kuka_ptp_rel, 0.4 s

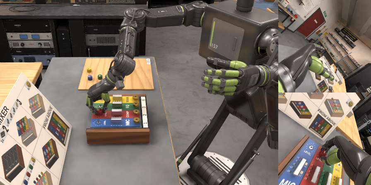R joints 91 19 -105 74 57 -75 94, 628 -123 92, 0 1 -100, 87 -50 0, 15, tips 14 29 124, 24 59 125, 6 59 124, -10 43 56, -22 42 51. L joints 21 27 19 138 43 -61 91, 469 256 419, 63 -77 9, -76 -64 -13, 96, tips 15 12 123, 21 -106 124, 4 -106 125, -13 -107 122, -28 -104 102. Torso joints 457. Base. Camera 1007 710 782, -47 -69 -55, -83 56 2

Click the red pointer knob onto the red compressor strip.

R: PTP_REL {A1 1.47, A2 0.26, A3 -0.36, A4 1.12, A5 1.03, A6 -0.62, A7 0.23}
R: GRIP(0.0)
R: SET_thumb({thumb_x -0.9, thumb_y -7.8, thumb_z 3.6})
R: SET_index({index_x 1.4, index_y 4.2, index_z 2.2})
R: SET_middle({middle_x -0.2, middle_y 2.6, middle_z 1.6})
L: PTP_REL {A1 0.45, A2 0.30, A3 0.22, A4 0.35, A5 0.17, A6 -0.62, A7 0.48}
SET_torso({t1 -2.7})
